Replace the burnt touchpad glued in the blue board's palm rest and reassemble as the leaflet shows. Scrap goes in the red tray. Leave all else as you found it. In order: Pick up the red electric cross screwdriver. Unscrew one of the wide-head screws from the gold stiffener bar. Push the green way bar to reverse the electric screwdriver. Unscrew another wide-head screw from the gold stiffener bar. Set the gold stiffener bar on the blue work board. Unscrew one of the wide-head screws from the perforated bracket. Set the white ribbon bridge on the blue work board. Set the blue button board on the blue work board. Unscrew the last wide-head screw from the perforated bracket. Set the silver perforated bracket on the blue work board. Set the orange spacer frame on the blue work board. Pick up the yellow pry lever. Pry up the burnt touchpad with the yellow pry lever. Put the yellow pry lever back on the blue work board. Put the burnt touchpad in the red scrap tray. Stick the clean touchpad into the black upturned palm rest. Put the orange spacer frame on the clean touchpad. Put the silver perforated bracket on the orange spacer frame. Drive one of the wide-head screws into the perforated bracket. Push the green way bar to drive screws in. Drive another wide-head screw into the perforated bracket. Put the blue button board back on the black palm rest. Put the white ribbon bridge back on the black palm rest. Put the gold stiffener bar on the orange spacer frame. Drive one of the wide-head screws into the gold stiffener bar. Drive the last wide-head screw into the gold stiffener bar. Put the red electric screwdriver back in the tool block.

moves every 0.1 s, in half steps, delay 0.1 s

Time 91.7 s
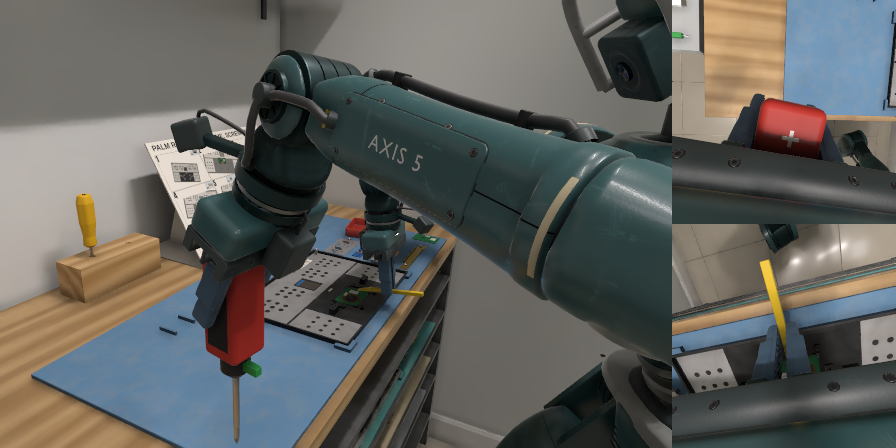C518 R532602455518598491459500409007e565552521 L476552352463590525557500582042e544516283

R505518497497500495500
R495510503
R490504506
R485502506
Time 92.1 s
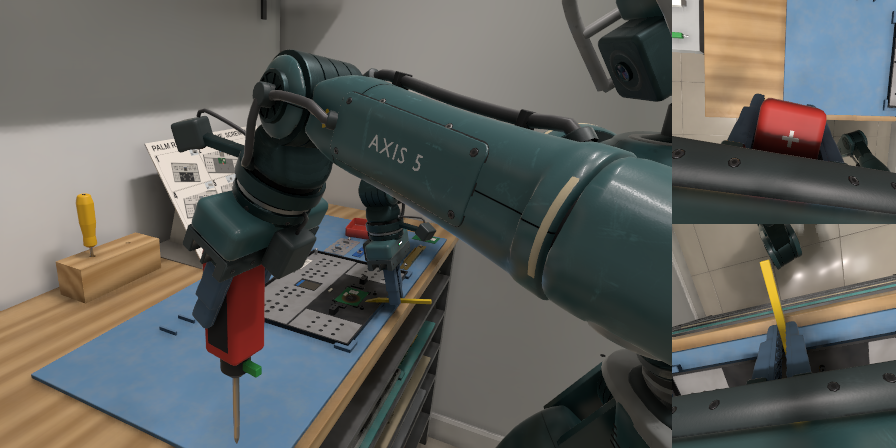C518 R533605455522597490459499409007e565553521 L476552352463589525557500582042e544516283

R485502506
R485502506
R482502508
R475502513
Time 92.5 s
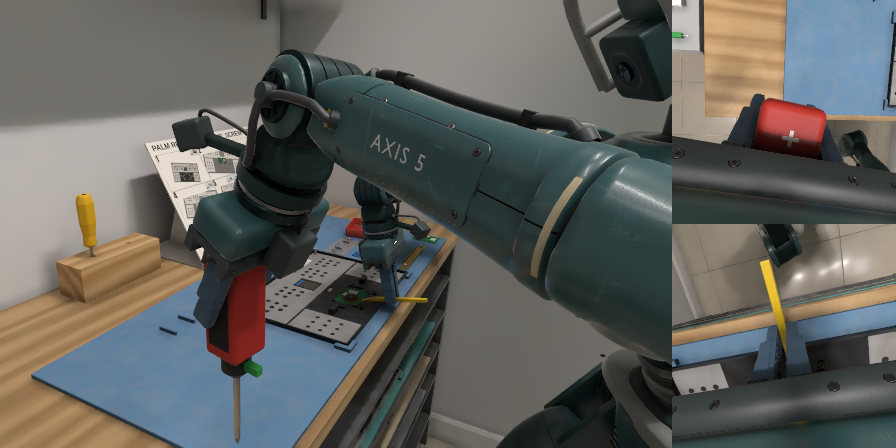C518 R532605455523597489459500409007e565553521 L476552352463589525557500582042e544516283

R470502516
R480500509
R483500507501500502500
R490500503504500511500
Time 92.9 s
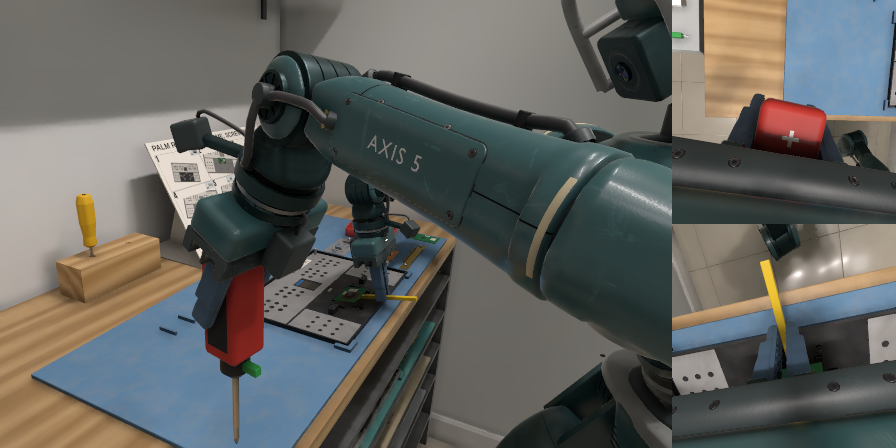C518 R526605458522597489459500409007e564553520 L476552352463590525557500582042e544516283

R498502501509500520500
R504504500512500523500
R503506498511500522500
R507504496505500513500
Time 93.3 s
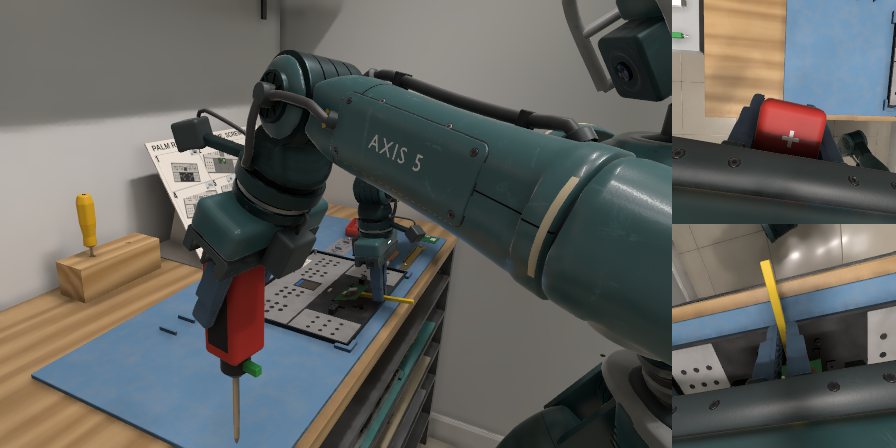C518 R526606458509600496459500409007e566553521 L476552352463590525557500582042e544516283

R510502497
R508500498495500491500
R502496499491500480500
R497492499488500477500
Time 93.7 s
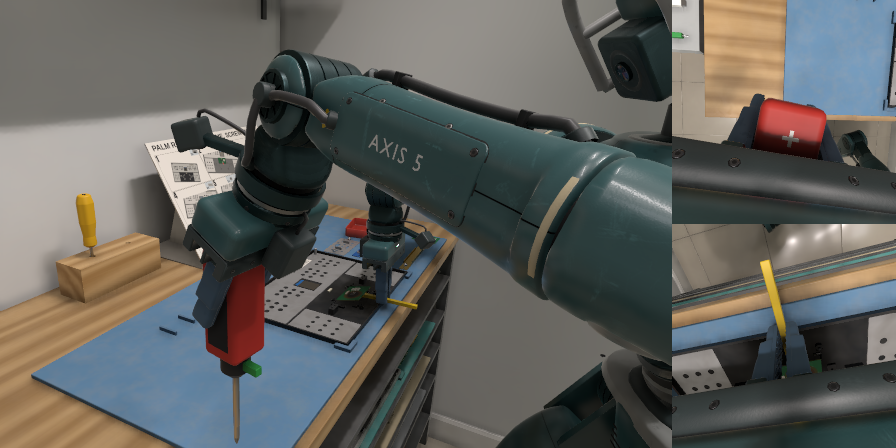C518 R527606457509599495459499409007e566553521 L476552352463590525557500582042e544516283

R500492500489500478500
R510496497494500485500
R517498493
R520500491
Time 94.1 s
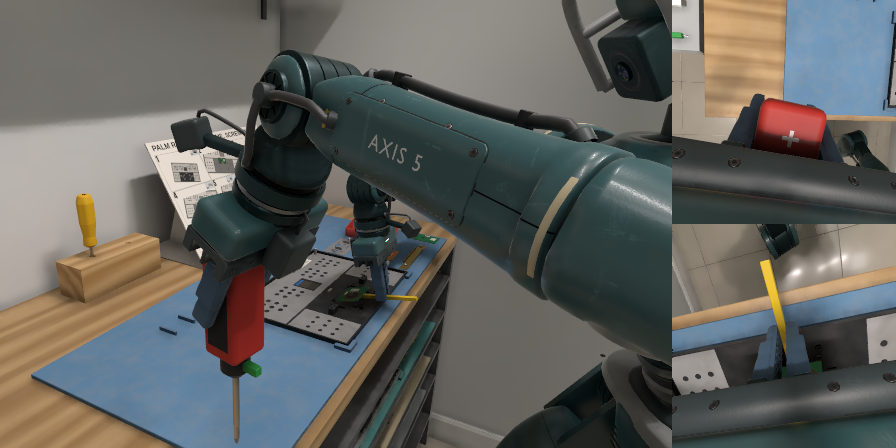C518 R528605457522597489459499409007e564553521 L476552352463590525557500582042e544516283

R520500491
R520500491
R518496492501500502500
R510484497504500507500
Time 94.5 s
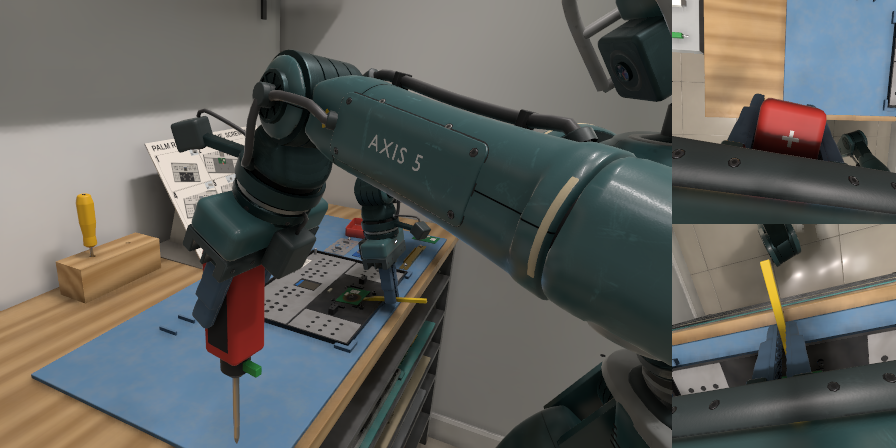C518 R532605455522597489459500409007e565554521 L476552352463590525557500582042e544516283

R493474504505500513500
R460476519508500518500e498480504
R435484532509500520500
R431490532509500520500
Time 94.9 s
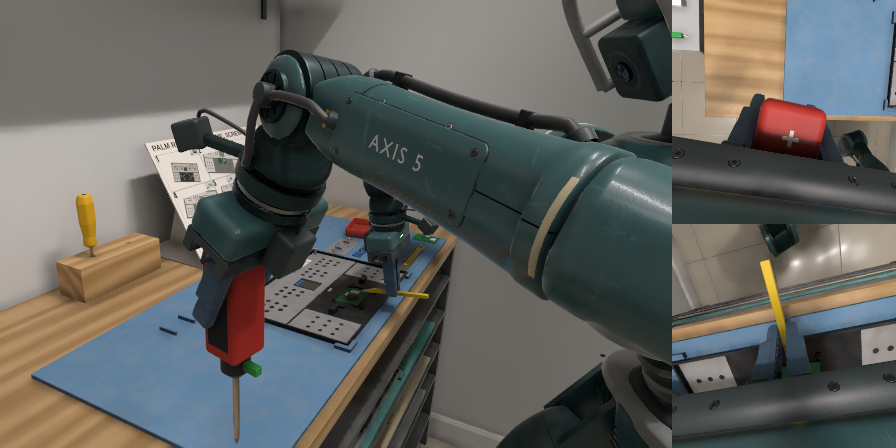C518 R528600457512599494459499409007e565550521 L476552352463589525557500582042e544516283

R444492526507500517500
R460494519505500513500
R477496512
R489498504502500503500
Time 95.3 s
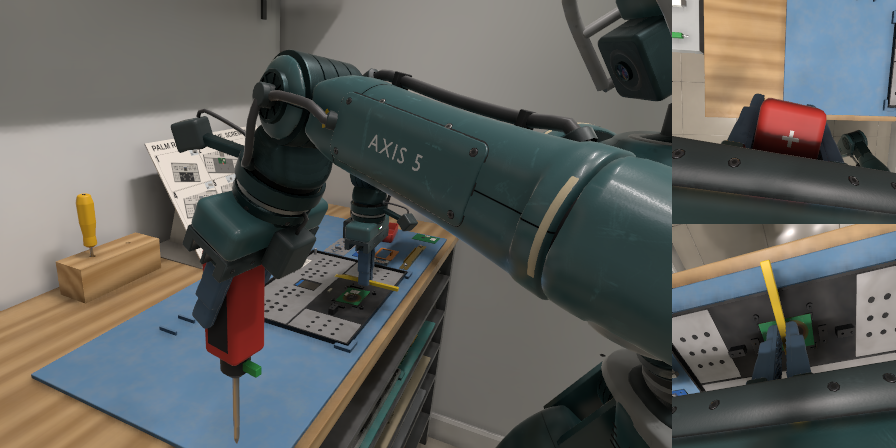C518 R517599462501600499459499409007e564550521 L476552352463590525557500582042e544516283

R497500502
hold
hold
hold
R488496488500490500500
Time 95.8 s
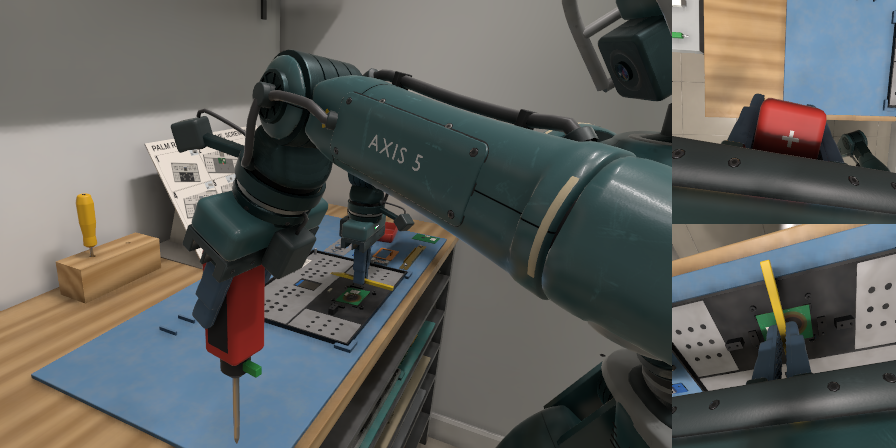C518 R516599463500600499459500409007e564550521 L476552352463590525557500582042e544516283

R470492473500478500500
R445492451500458500500
R423496432500442500500
R408496420500430500500
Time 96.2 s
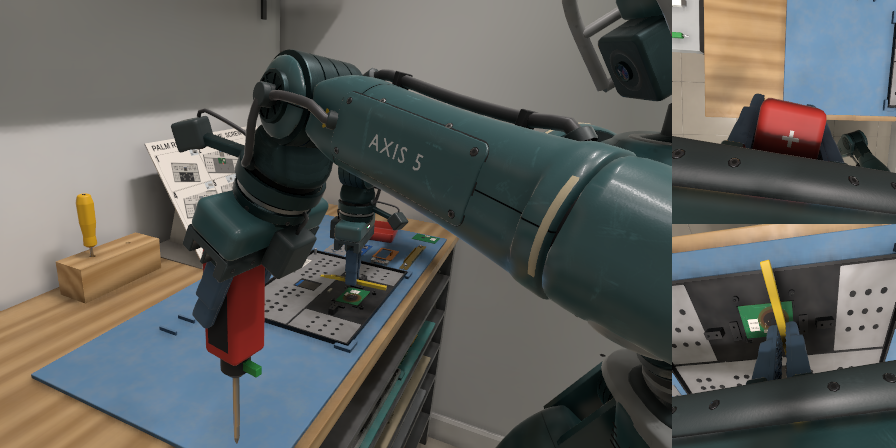C518 R507598455501600499481500402007e551551512 L476552352463590525557500582042e544516283

R403498415498424501500
R402498414499424503500
R401498412499424503500
R400496413499422503500
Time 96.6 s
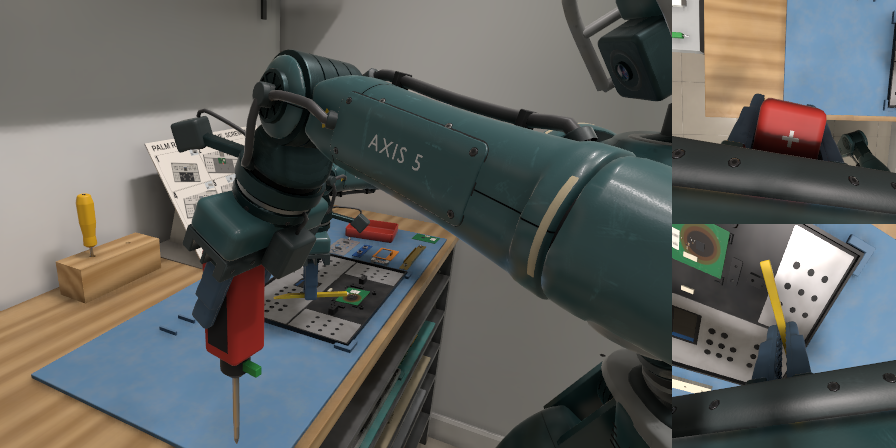C518 R490598439501600500528499404007e537550497 L476552352463590525557500582042e544516283

R403498415499424503500
R414504425499434503500
R425512435499442503500
R440526450499454503500
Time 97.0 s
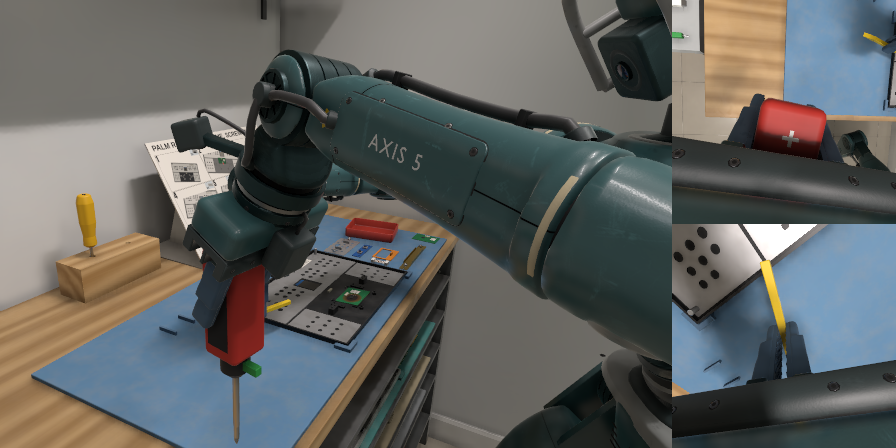C518 R470598421501600500574499433007e525547471 L476552352463590525557500582042e544516283

R463548469499472503500
R484560489499488503500
R495548499
R498526501498500501512
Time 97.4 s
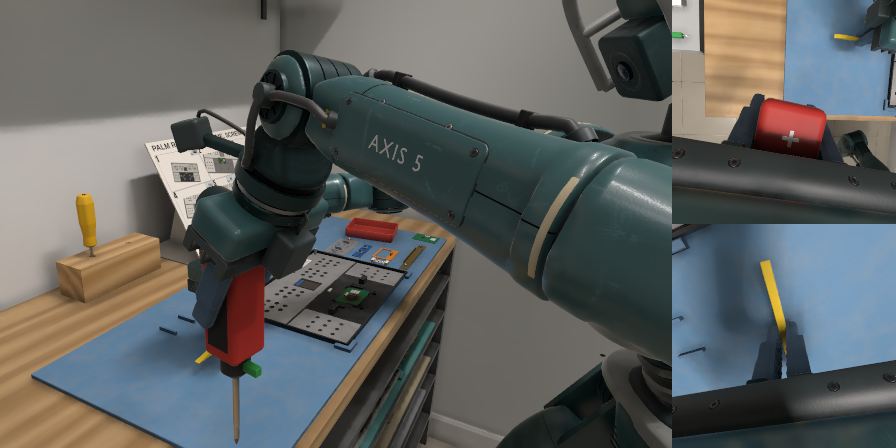C518 R461606413500600500588500452007e524549455 L476552352463590525557500582042e544516283

hold
hold
hold
hold
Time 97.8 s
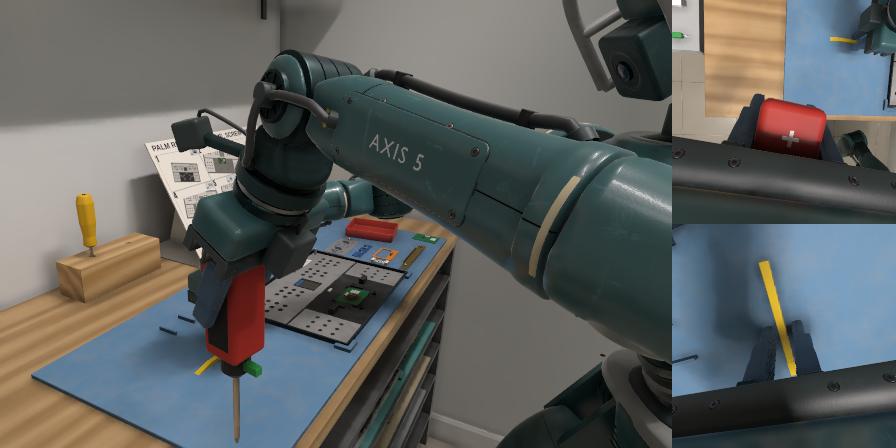C518 R461609413500600499588500452019e524550455 L476552352463590525557500582042e544516283

hold
R501484502
R503462505500498500505
R519442521500482500500
R539440542500462500500
R561460568500440500500
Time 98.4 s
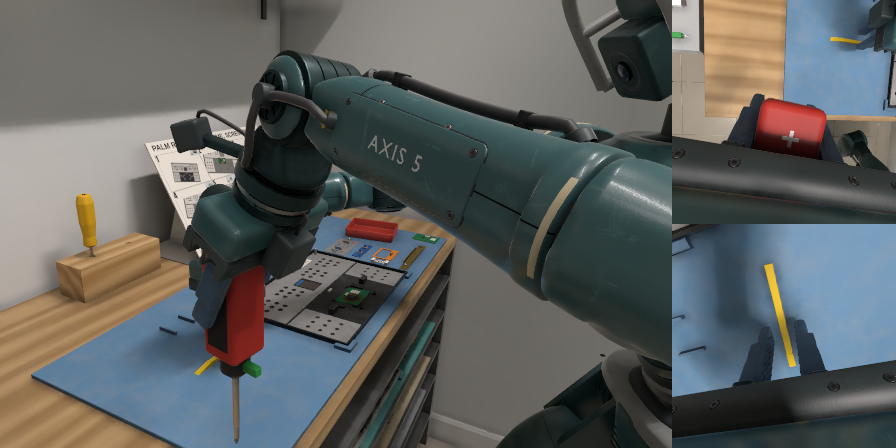C518 R463603415500600499590500457024e524547459 L476552352463590525557500582042e544516283

R578486584500424500500
R588498594501416497500
R591500595501414497500
R592500597501412497500
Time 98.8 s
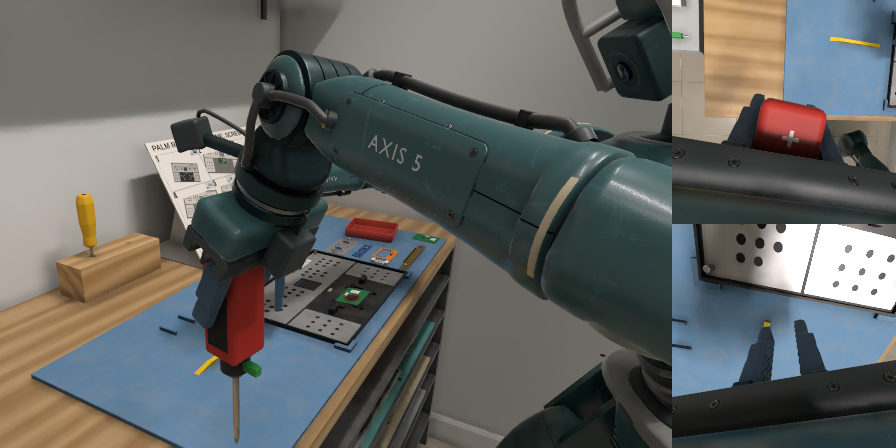C518 R478597432499600499600501507024e531547486 L476552352463590525557500582042e544516283

R594500596499412498500
R592500597499412498500
R591500595502414499500
R577506580502426499500
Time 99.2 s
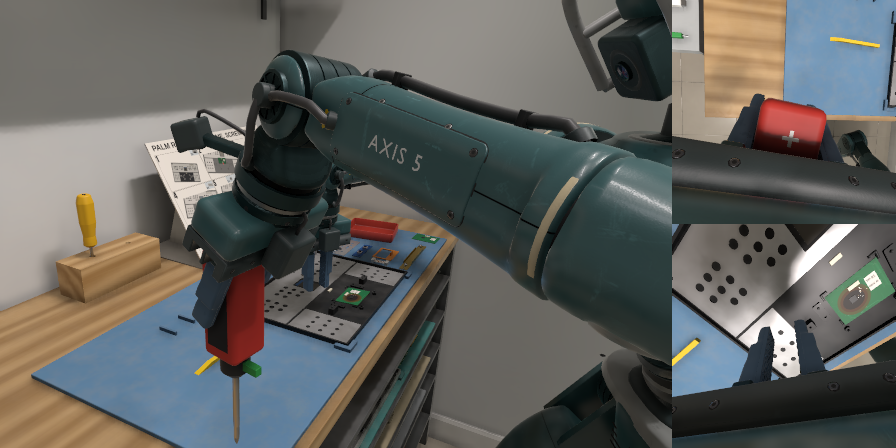C518 R499597455499600499570501571024e552546514 L476552352463590525557500582042e544516283

R559512560501444497500
R532518534501468497500
R513520513
R504514502
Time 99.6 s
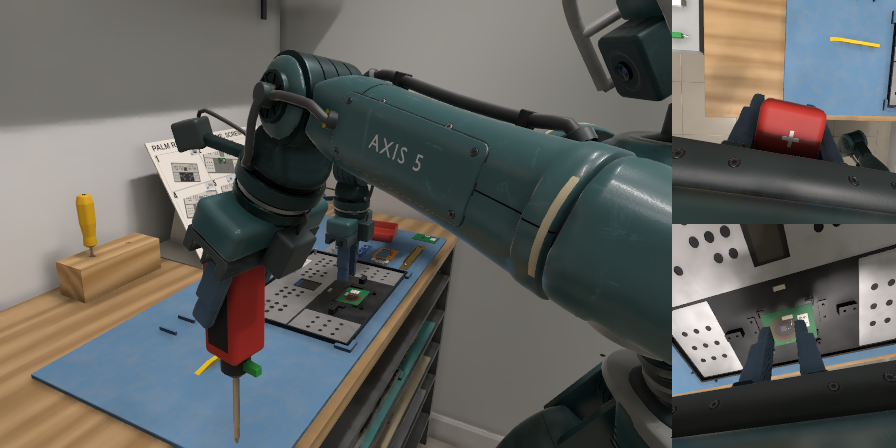C518 R509600465500600499542501591024e562546520 L476552352463590525557500582042e544516283

hold
R500500500500500500500
hold
hold
R498512501497500495500
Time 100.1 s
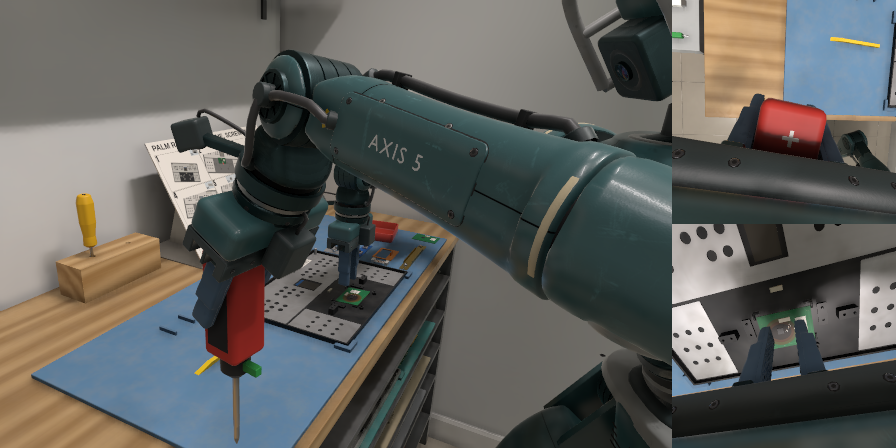C518 R509601466500600499542500591024e562547520 L476552352463590525557500582042e544516283

R498524501495500491500
R498532501495500491500
R498530501497500495500
R500522500
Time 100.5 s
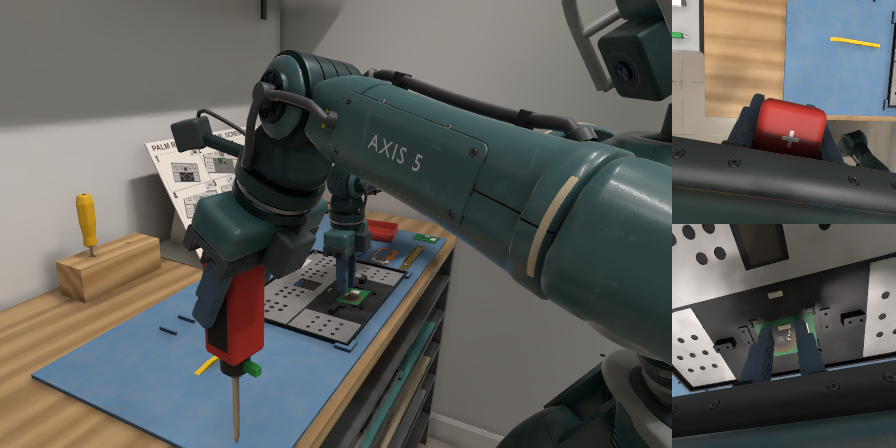C518 R509606466506600496542501591024e561548520 L476552352463590525557500582042e544516283

R500514500
R500508500
hold
R500502500500500500476
hold
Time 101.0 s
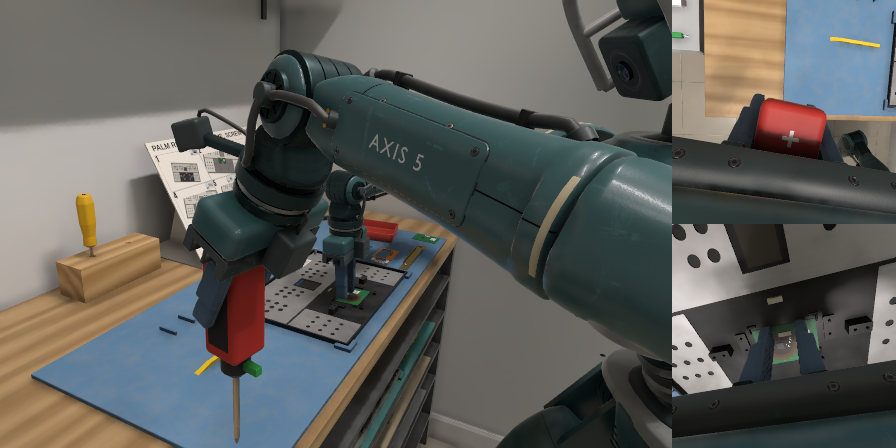C518 R509608466506600496542501591024e561550519 L476552352463589525557500582042e544516283

hold
hold
R502500499
R502490499501500502500
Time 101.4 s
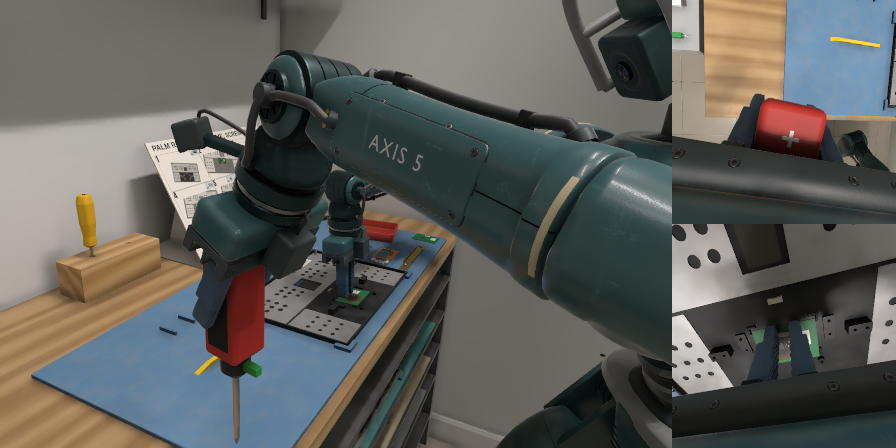C518 R509608466506600496542501591013e561550519 L476552352463590525557500582042e544516283

R502476499502500503500
R500454500503500505500
R500440500504500507500
R500448500504500507500
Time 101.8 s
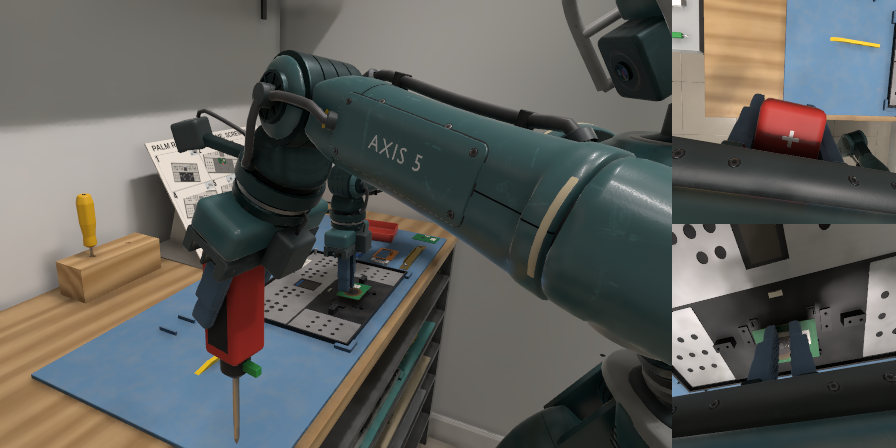C518 R509603466504600498542500591013e561548520 L476552352463590525557500582042e544516283

R501468502
R501488502
hold
hold
